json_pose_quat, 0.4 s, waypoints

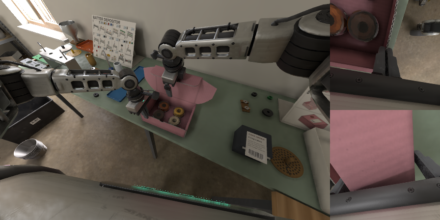R 522 29 184, 31 -9 -95, 91 -26 32, 108. L 400 147 74, -5 -20 -98, -96 27 -1, 3. Base. Head 9 54. Camera 111 11 537, 58 9 -81, 15 -99 0
{"right": {"position": [0.522, 0.029, 0.184], "rotation": [0.129, 0.788, 0.594, 0.098], "gripper": 0.108}, "left": {"position": [0.400, 0.147, 0.074], "rotation": [0.082, 0.600, -0.793, 0.066], "gripper": 0.003}, "base": [0.000, 0.000, 0.000], "head": [0.155, 0.939]}

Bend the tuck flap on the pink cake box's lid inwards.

{"right": {"position": [0.541, 0.023, 0.157], "rotation": [0.218, 0.767, 0.581, 0.163]}, "left": {"position": [0.399, 0.148, 0.068], "rotation": [0.083, 0.599, -0.794, 0.063], "gripper": 0.000}}
